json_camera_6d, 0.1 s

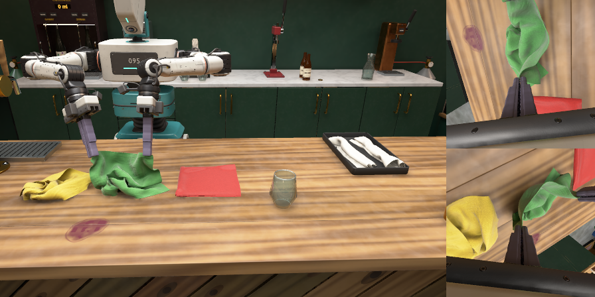R -404 14 1017, 28 96 -6, 80 -27 -54, 2. L -237 11 1022, -3 100 1, -5 -1 100, 2. Base. Camera 1463, 1 -91 -40
{"right": {"position": [-0.404, 0.014, 1.017], "rotation": [0.534, -0.104, 0.839, 0.798, -0.268, -0.540], "gripper": 0.002}, "left": {"position": [-0.237, 0.011, 1.022], "rotation": [-0.998, -0.028, -0.049, -0.049, -0.014, 0.999], "gripper": 0.002}, "base": [0.000, 0.000, 0.000]}

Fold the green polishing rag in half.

{"right": {"position": [-0.407, -0.006, 1.018], "rotation": [0.623, -0.095, 0.776, 0.738, -0.257, -0.624], "gripper": 0.001}, "left": {"position": [-0.231, -0.009, 1.024], "rotation": [-0.998, -0.027, -0.048, -0.049, 0.021, 0.999], "gripper": 0.001}, "base": [0.000, 0.000, 0.000]}
